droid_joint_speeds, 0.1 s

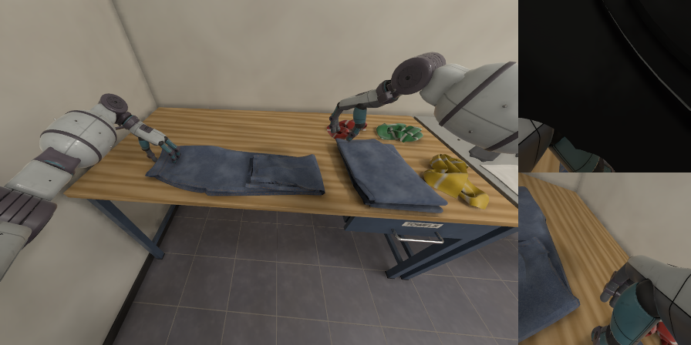R joints 111 56 -73 96 82 -62 4, 822 -253 977, 1 0 -100, 81 58 1, 45, tips 21 25 153, 29 91 155, 6 91 154. L joints 86 48 -37 57 97 -98 -88, 789 484 822, -1 -5 -100, -1 100 -5, 74, tips 21 -11 153, 30 -105 155, 6 -106 155. Torso joints 374. Base. Head 5 45. Camera 235 7 1326, 70 6 -71, 9 -100 0

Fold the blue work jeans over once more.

[0.00, 0.00, 0.00, 0.00, 0.00, 0.00, 0.00, 0.62, 0.000, 0.000, 0.000, 0.000, 0.000, 0.000, 0.000, 0.000, 0.000, 0.00, 0.00, 0.00, -0.01, 0.00, 0.00, -0.01, 0.37, 0.000, 0.000, 0.000, 0.000, 0.000, 0.000, 0.000, 0.000, 0.000, -0.001, 0.000, 0.000, 0.00, 0.00, 0.00]
